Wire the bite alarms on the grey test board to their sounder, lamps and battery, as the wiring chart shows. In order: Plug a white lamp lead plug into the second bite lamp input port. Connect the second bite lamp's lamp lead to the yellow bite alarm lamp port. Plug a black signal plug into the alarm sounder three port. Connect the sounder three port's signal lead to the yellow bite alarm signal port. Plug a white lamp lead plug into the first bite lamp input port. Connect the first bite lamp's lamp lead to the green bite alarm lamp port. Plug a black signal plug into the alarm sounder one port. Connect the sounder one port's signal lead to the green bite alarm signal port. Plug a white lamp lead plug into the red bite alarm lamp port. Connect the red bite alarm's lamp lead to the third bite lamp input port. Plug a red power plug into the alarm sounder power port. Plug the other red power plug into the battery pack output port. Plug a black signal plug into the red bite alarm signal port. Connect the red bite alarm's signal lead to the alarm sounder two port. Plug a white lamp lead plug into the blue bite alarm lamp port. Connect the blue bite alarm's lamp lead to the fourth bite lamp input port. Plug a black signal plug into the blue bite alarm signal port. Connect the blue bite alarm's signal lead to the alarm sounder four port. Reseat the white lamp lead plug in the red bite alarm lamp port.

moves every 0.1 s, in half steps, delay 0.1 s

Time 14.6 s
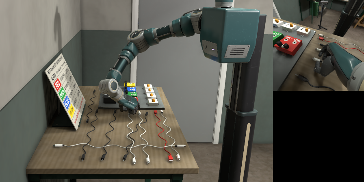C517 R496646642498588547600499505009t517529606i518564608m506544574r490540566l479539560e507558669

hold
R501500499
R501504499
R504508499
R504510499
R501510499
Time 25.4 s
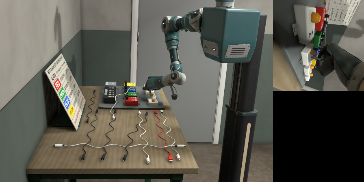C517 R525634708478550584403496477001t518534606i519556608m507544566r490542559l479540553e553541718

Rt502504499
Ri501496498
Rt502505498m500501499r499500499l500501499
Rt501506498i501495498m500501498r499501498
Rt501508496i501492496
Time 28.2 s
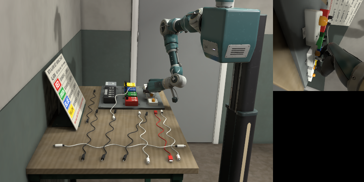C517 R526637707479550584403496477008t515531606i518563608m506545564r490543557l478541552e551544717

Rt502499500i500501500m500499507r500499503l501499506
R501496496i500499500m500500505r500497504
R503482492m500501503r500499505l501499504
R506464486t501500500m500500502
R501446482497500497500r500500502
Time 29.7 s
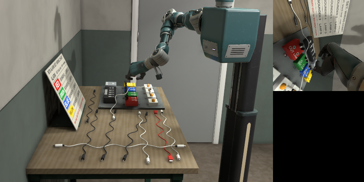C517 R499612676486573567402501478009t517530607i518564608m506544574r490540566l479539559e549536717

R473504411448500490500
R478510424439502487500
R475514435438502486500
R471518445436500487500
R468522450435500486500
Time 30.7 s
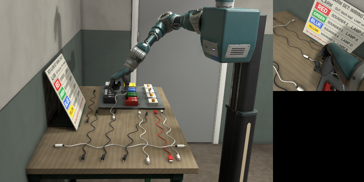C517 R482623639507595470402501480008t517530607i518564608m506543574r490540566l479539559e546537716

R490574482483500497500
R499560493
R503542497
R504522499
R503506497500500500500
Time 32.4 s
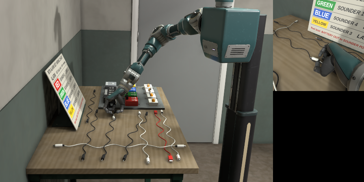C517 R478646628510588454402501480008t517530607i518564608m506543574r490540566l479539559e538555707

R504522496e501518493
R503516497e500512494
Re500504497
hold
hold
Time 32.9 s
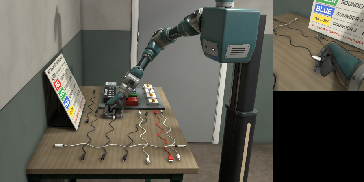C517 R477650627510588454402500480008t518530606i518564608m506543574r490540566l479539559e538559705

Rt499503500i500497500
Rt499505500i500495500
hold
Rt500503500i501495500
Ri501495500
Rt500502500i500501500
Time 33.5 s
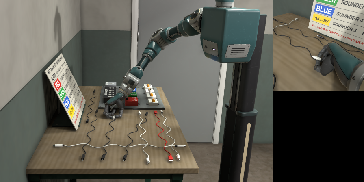C517 R477650627510588454402500480002t518534606i518559608m506543574r490540566l479539559e538559705

Rt500500499i500498499r500500499
Rt500503498i501495498m500500497r500500497l500501498
Rt500505497i501492497l501500497
Rm500500497r500500497l501500497
Rt500506498m500500497r500500497l501500498
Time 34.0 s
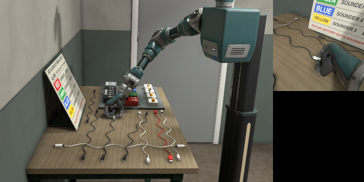C517 R477651627510588454402500480001t518534606i519556607m507543572r490540564l479539557e538560705

Rm500500497r500500497l500500498
Rm500500497r500500497l500500498
R503500500m500500497r500500497l500500498
R504486501
R504468501501502501500m500500497r500501497l500501498
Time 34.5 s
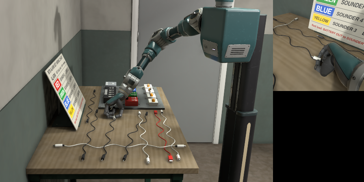C517 R477650627510588454402501480001t518534606i519556607m507544567r490540559l479539554e538559705

R504446504503502503500t501504498i501496498m500500497
R507428507506504503500t500503499i500497499m500501498r500501499l500501499
R508410514510506501500m500501500r499502500l500501500e508434528
R511398520513508501500m500500501r499501501l500500501
R518394530516510501500t501504498i501496498m500500501
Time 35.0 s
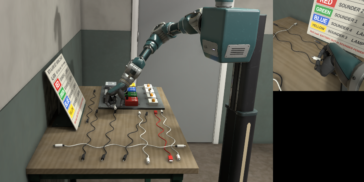C517 R478635629507591458401500483001t517534606i518557608m507544564r490541557l478541552e540549711

R524398538516514501500t501505498i501495498r500501500
R525402545518516501500m500501499r500501499l500501499
R527406550520516500500t501506497i501494497r500501498
R525408554523518500500t501507497m500501498l500501498
R524412558523520500500
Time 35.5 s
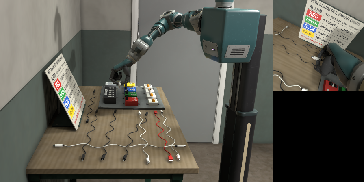C517 R484607641501596473400500497001t517534606i519556608m507545564r490543557l478541552e552532719

R520414562523520497500
R517416565523520497500
R515418569525520497500
R517422574527520496500
R520424574525522494500
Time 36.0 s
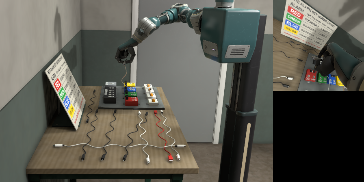C517 R489582662499600497402500518001t518535606i519556608m507545563r490543556l478542551e568521723

R521426575527522493500
R527432578528522492500
R531440579530522490500e528492503
R532450586530522487500e525492500
R529464592531522486500e521492499
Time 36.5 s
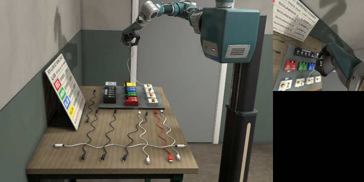C517 R496565682507598519407500536001t518535606i519556608m507545563r490543556l478542551e574519723

R518492598533520485500e514488497
R505518599534516483500
R498540598531514483500
R494552593527512485500
R493562589526510486500
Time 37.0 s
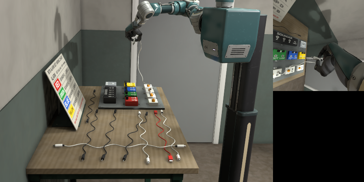C517 R501565709526586543414500551001t518535606i519556608m507545563r490543556l478542551e578515723

R491568585524508487500
R491574582523508486500
R491578579521506487500
R491582576521506487500
R493584575520506489500
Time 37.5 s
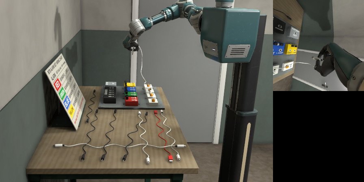C517 R500583734542571557419501559001t518535606i519556608m507545563r490543556l478542551e571517723

R493590569517506489500
R494594562517506489500
R496600552516506487500
R497602542513506490500
R497592531510504493500
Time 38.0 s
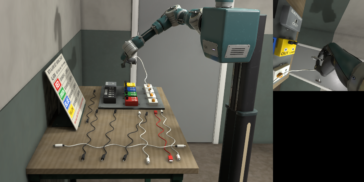C517 R499607753554555564423501564001t518535606i519556608m507545563r490543556l478542551e557529720

R500578520507502496500
R500560508504500499500
R501544501503500500500
R501522499t501505498i501495497
Rt501503499i501497498
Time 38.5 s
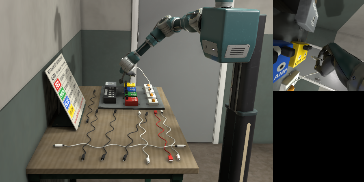C517 R498626758558549565425500567001t518535606i519556608m507545563r490543556l478542551e548542716

Rm500499502r500500501l501499501
Rt500503499r500499502l501499502
Rm500499503
Rr500500502l501500502
hold
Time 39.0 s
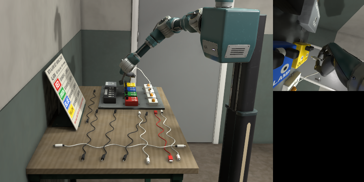C517 R498627758558549565425500566001t518534607i519556608m507544565r490542558l478541553e548543716

hold
R504506499500500503500
R504512499501500504500
R503516500
R501514499
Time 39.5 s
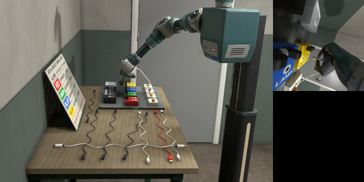C517 R498628758557550565425498566001t517534607i519556608m507544566r490542559l479541554e547544715

R503510497
R503506497
R503506497
R503506497
R500506497
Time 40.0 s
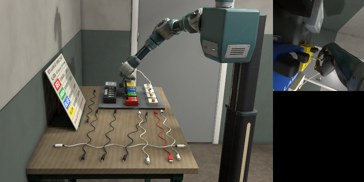C517 R498631758557550565425498566001t517534607i519556608m507544566r490542559l479541554e546546715

Rt501504498i500497499
R501504496
Rt502505497i500496498m500500499r500500499l500500499
Ri501495498m500501498r500500498l500500498
Rt502506497i501494497r500501497
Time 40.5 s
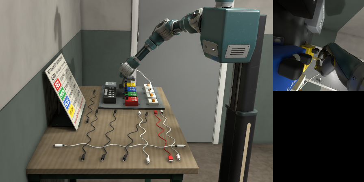C517 R498632758557550566425498566001t517535606i519556608m507544566r490542559l479541554e546546714

Rt502509496i502492496r500500498
R503504494t503516491i503485491r499500500
R503508494t504523485i505479484
R504512493t504523485i504478484l500501500
R504514493m500500499r500501499e487506493
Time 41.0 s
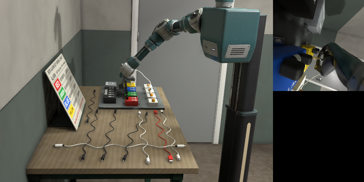C517 R498632758557550566425498567000t517536605i519556607m507545564r489542557l478541552e546547714

R504516493l500501499e490508493
R504518493i505477483m500500499e490512493
R506520492e494514494
R504518493
hold
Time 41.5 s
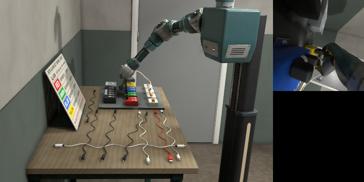C517 R498634758557549566426497567000t516537605i518557608m507545563r490543556l478542551e544548713

hold
R503512494
R504508496
R503504497
R501500499t503517490i504482488
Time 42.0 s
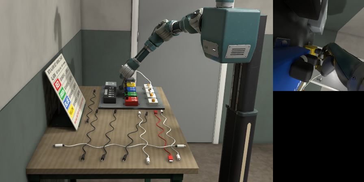C517 R498634758557550566425497567000t516537605i518557608m507545563r490543556l478542551e544548713

Rt501506497i501493497
R503500497500500500500t500499500i500501500
hold
Rt500498500i500502500
Rt500497500i500502500
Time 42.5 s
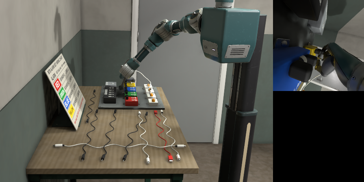C517 R498634757557550565425498567002t516535606i518558608m507545563r490543556l478542551e545547713

Rt500494501i499507499m500499502r500499501l500499501
Rt501494500i499508499m500499505r500500503l500500503
Rt501497501i499505500m500498507r500499504l500499504
Ri500501500m500499507l501498506
R501494499m500500506r501497504
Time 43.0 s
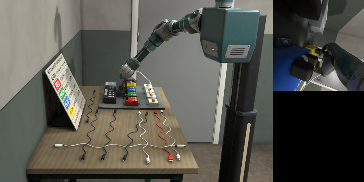C517 R498634757557550565425498567011t517528606i517566608m507543569r490542560l478541554e545547713

R497480494i500499500r500498504l501500502
R492462489r500499505l500500502
R492444483496498501500r500500502
R492434475492496503500r500500502
R487436450484494510500l501499501
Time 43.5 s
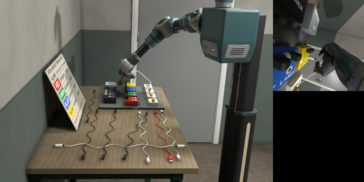C517 R496624754555552565424499565010t517529607i517565608m507544574r490540565l478540559e548540717

R479448422479490515500
R473464405479490515500t501503499i501497499r500500499l501500500
R466476398480490514500t501500500i500499500r500501500
R465484397482492513500t501503499i501497499r500500499l500500499
R468488397483494511500t500499500i500501500r500500501l500499500
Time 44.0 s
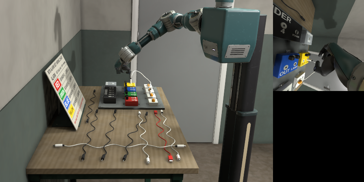C517 R487615729541571558419500558008t518530606i518563607m507544574r490540566l479539559e550535718

R468488397484492510500l500500501
R468488397484492510500i499501501
R471490397484494510500
R472492395484494510500e465522479
R474494394486492508500l500500499e462522476
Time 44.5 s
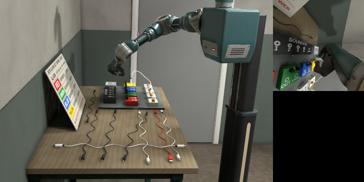C517 R477613700530582549415500553009t518529606i518564608m507544574r490540567l479539560e543541714

R474494394486492508500e463526474
R476494394484494510500e465528473
R479494394483494508500e462522470
R482494394483492508500
R485494394483492508500
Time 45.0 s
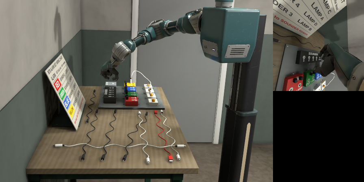C517 R469612671520591537411500546009t518529606i518564608m507544574r490540567l478539559e531548705

R489496392483492508500
R493498391483492508500
R499498391483492508500
R505498391483492508500
R509500393480492508500e472522457
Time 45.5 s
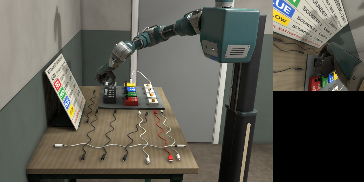C517 R467612641510597524408500540009t518529606i518564608m507544574r490540567l478539559e522557693

R512502393480492508500e473522456
R512502393482492507500e475526452
R515504393482492507500e478528449
R515504393480492506500
R515506393480492506500
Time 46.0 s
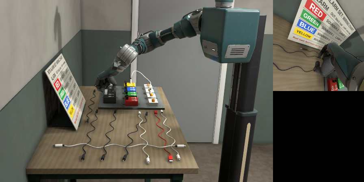C517 R469613614503600508406500533009t518529606i518564608m507544574r490540567l478539559e516562682

R515508393482492507500
R516508394482492507500e486526441
R516508394480492506500e488522439
R516508394480492506500e492524438
R516510394482492504500e497526435
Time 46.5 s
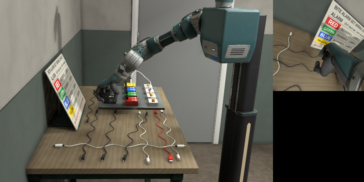C517 R472616584497599490403500526009t518529606i518564608m507544574r490540567l478539559e512570665

R516512394482492504500e500526435
R516516394480492506500e503524435
R516518394479492504500e506524438
R517520395479492504500e510524436
R516524397479492504500e513524439
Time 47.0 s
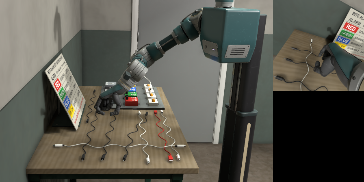C517 R475621551495595470402500518009t518529606i518564608m507544574r490540567l478539559e512578643

R515536404477492506500e519526445
R513552417479492504500e526528455
R510562445483494503500e527528470
R506566472489496503500e524524485
R503556489493498501500
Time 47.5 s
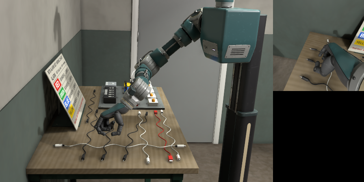C517 R478635531495589455401500511009t518529606i518564608m507544574r490540567l478539559e518585632

R501542499
R500522500
hold
hold
R503498500
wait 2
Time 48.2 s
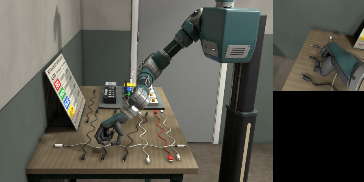C517 R478641531495589454401500511009t518529606i518564608m507544574r490540567l478539559e520587631

R496506490500498500500
R489514477
R486524472
R487530473
R494530480
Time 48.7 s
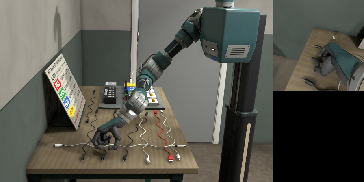C517 R475645527495589454401500510009t518529606i518564608m507544574r490540567l478539559e521587627

R499526490
R501520499
R503514500
R503508500
hold
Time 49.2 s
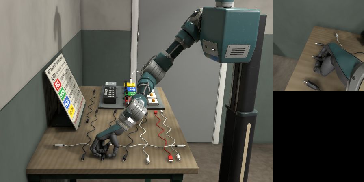C517 R474651525495589454401500510009t518529606i518564608m507544574r490540567l478539559e523588622

hold
Rt500505500i501495500
hold
Ri501495500
Ri500495500
Rt500501500i500495500
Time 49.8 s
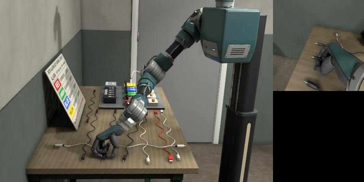C517 R474651525495589454401500510002t518534606i519559608m507544574r490540567l478539559e524589622

Rt500498500i500499499
Rt500501499i500498498m500500499r500500498
Rt501504497i501496497m500500497r500500497l501500497
R501500499t501505497r500500497
Rt500505498i501494498m500500497r500500497
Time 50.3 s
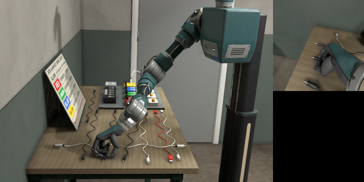C517 R474651525495589454401500510001t518534606i519557607m507544572r490540564l479539558e524589622

Rt500505498m500500497r500500497l501500498
Rm500500497r500500497l501500498
Rt500506498m500500497r500500497l500500498
R503492500m500500497r500500497l500500498e492494500
R503478500e487490504
